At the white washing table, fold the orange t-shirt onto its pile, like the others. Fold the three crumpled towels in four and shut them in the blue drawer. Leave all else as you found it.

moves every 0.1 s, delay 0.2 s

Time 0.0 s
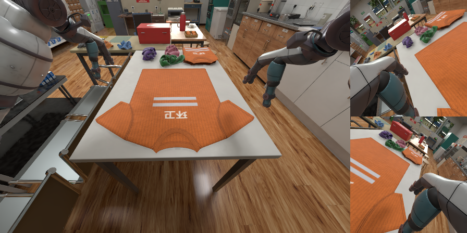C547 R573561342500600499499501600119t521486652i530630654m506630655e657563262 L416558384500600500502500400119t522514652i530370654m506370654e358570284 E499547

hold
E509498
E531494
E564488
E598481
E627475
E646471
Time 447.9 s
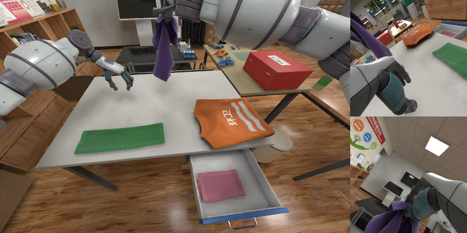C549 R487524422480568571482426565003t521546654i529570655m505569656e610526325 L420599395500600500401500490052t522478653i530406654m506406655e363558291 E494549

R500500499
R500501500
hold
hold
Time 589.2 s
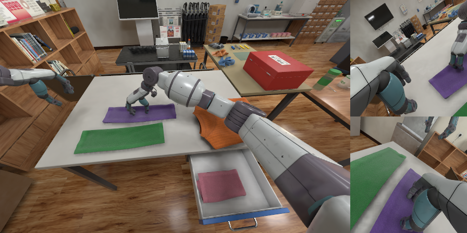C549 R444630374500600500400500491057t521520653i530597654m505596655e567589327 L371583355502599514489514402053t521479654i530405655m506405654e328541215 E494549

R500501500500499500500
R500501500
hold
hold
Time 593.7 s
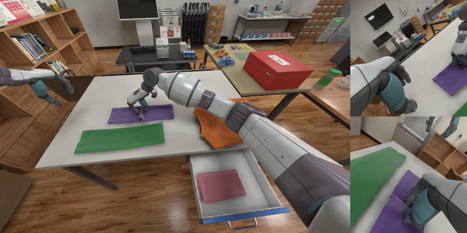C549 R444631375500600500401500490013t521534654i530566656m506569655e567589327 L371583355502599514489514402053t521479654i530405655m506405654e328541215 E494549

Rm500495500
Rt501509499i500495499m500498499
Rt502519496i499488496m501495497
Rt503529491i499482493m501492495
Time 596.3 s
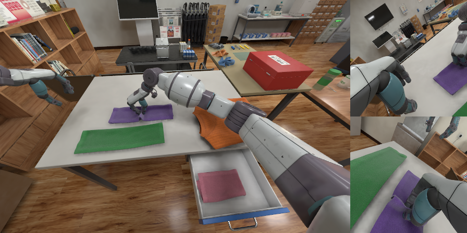C549 R444631375500600500401500490005t520538653i526564655m506562654e567589327 L371583355502599514489514402053t521479654i530405655m506405654e328541215 E494549

hold
R500499501
R501495501
R501489501
R500483500
R499475500 L500500500
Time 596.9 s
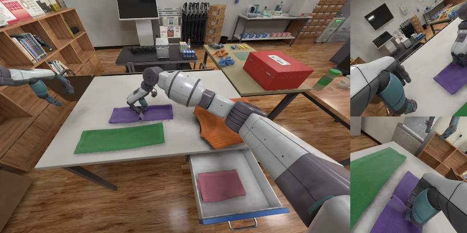C549 R445630374500600500401500490005t520538653i525564655m506562654e567588327 L371583355502599514489514402053t521479654i530405655m506405654e328541215 E494549

R500472500
R500471501
R500472500
R500471500e500485506
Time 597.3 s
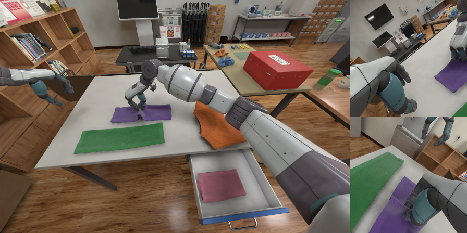C549 R445620375500600500401500490005t520538653i525564655m506562654e567585329 L371583355502599514489514402053t521479654i530405655m506405654e328541215 E494549

R500471500e500483507
R500471500
R500472500
R500471500
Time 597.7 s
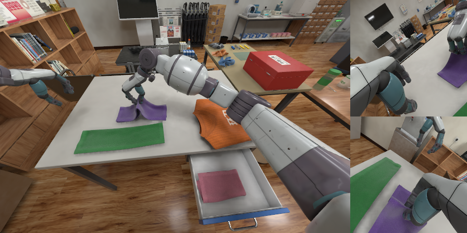C549 R444608375500600500401500490005t520538653i525564655m506562654e567579331 L371583355502599514489514402053t521479654i530405655m506405654e328541215 E494549

R500471500
R501471500
R501471500
R501470500
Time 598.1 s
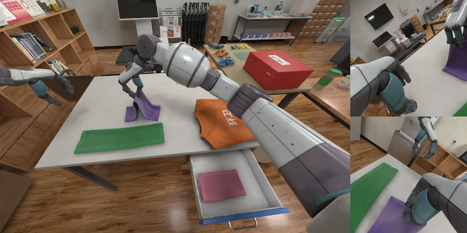C549 R445597375500600500401500490005t520538653i525564655m506562654e567573333 L371583355502599514489514402053t521479654i530405655m506405654e328541215 E494549

R502471499e500482505
R503472498
R504472498
R505474496
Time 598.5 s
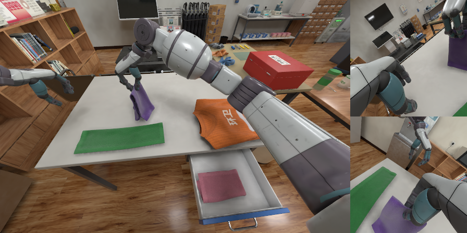C549 R445585374500600500401500490005t520538653i525564655m506562654e566567335 L371583355502599514489514402053t521479654i530405655m506405654e328541215 E494549

R506475495499501500500
R509479493
R512484492
R512488493
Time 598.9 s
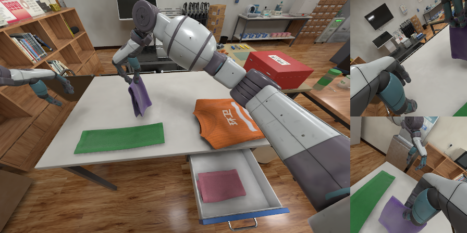C549 R447574373500600500400500491005t520538653i525564655m506562654e567562336 L371583355502599514489514402053t521479654i530405655m506405654e328541215 E494549

R509492495
R504495497
hold
hold
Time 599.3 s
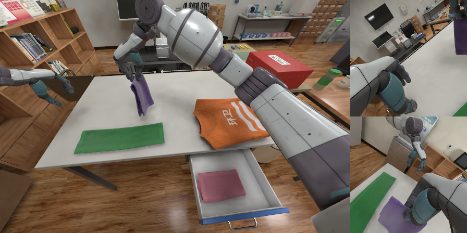C549 R451570370500600500400500491005t520538653i525564655m506562654e571560336 L371583355502599514489514402053t521479654i530405655m506405654e328541215 E494549

R500501500
hold
hold
hold
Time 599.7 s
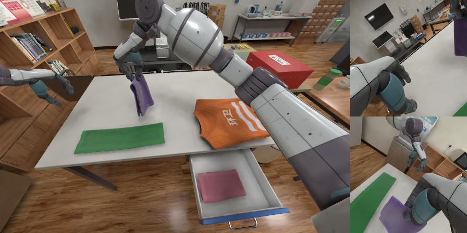C549 R452570370500600499400500491005t520538653i525564655m506562654e571560336 L371583355502599514489514402053t521479654i530405655m506405654e328541215 E494549

hold
hold
hold
hold
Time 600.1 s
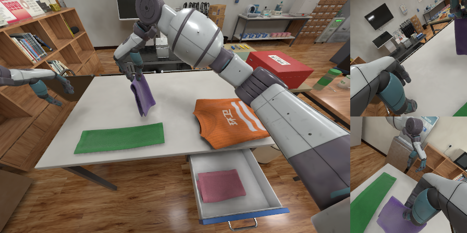C549 R452570370500600499400500491005t520538653i525564655m506562654e571560336 L371583355502599514489514402053t521479654i530405655m506405654e328541215 E494549

hold
hold
hold
hold
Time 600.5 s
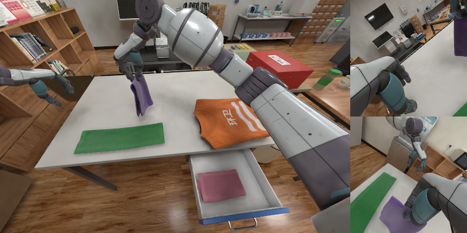C549 R452570370500600499400500491005t520538653i525564655m506562654e571560336 L371583355502599514489514402053t521479654i530405655m506405654e328541215 E494549

hold
hold
hold
hold
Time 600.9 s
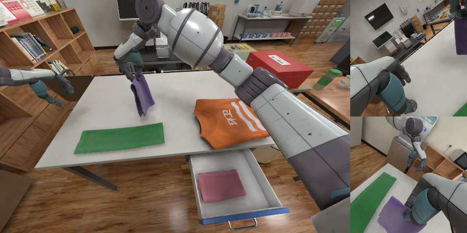C549 R452570370500600499400500491005t520538653i525564655m506562654e571560336 L371583355502599514489514402053t521479654i530405655m506405654e328541215 E494549

hold
hold
hold
B499500500
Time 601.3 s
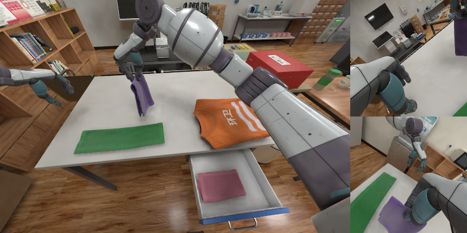C549 R452570370500600499400500491005t520538653i525564655m506562654e571560336 L371583355502599514489514402053t521479654i530405655m506405654e328541215 E494549

B492500500
B480500500
R500498497 B464500500
R500496494501500500500 B451500500
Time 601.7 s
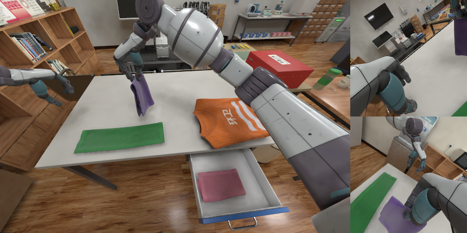C549 R452570370500600499400500491005t520538653i525564655m506562654e571560336 L371584355502599513489513402053t521479654i530405655m506405654e328541214 E494549

R501495493 B441500501
B436500501
B436500500
B440500500
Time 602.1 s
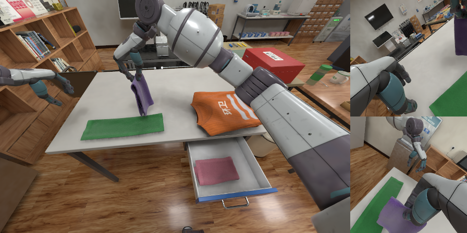C549 R452570370500600499400500491005t520538653i525564655m506562654e571560339 L371583355502599514489514402053t521479654i530405655m506405654e328541218 E494549

B448500500
B459500500
B473500500
hold
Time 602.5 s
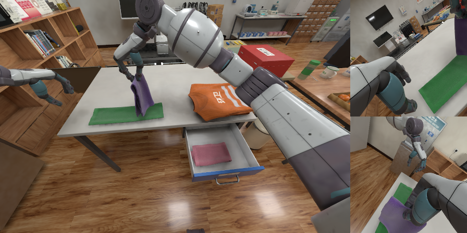C549 R452569370500600500400500491005t520538653i525564655m506562654e571560339 L371583356502599514489514402053t521479654i530405655m506405654e328541218 E494549

hold
hold
hold
hold
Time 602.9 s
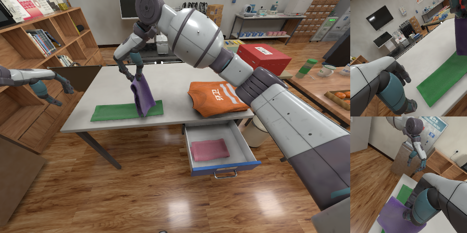C549 R452570370500600500400500491005t520538653i525564655m506562654e571560336 L371583355502599514489514402053t521479654i530405655m506405654e328541214 E494549

hold
hold
hold
hold
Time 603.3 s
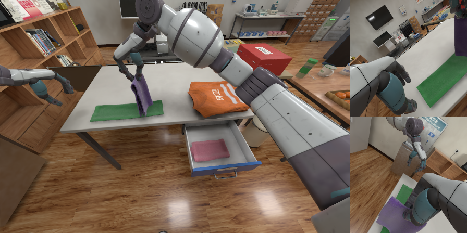C549 R452570370500600500400500491005t520538653i525564655m506562654e571560337 L371583355502599514489514402053t521479654i530405655m506405654e328541215 E494549

hold
hold
hold
hold
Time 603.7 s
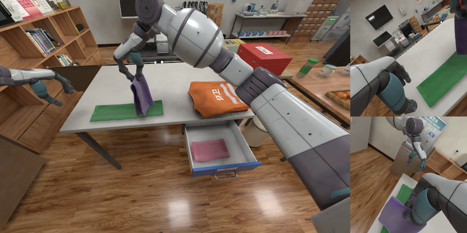C549 R452570370500600499400500491005t520538653i525564655m506562654e571560336 L371583355502599514489514402053t521479654i530405655m506405654e328541215 E494549

hold
hold
hold
hold
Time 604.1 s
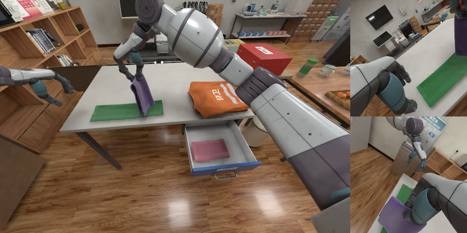C549 R452570370500600499400500491005t520538653i525564655m506562654e571560336 L371583355502599514489514402053t521479654i530405655m506405654e328541215 E494549

hold
hold
hold
hold
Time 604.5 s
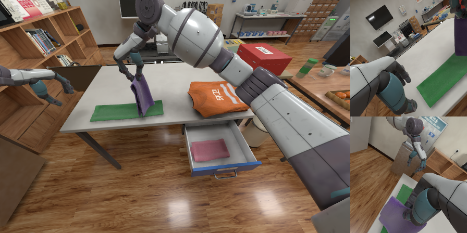C549 R452570370500600500400500491005t520538653i525564655m506562654e571560336 L371583355502599514489514402053t521479654i530405655m506405654e328541215 E494549

hold
hold
hold
hold
